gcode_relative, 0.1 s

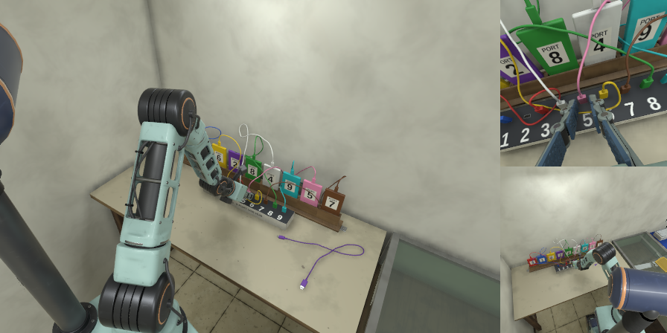R 567 246 65, 67 15 -73, 22 -97 0, 24. Base. Camera -33 -328 865, 57 53 -62, 70 -71 3

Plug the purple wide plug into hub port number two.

G91 G1 X-2.5 Y-0.5 Z3.1 A0.0 B0.0 C0.0 S29.9
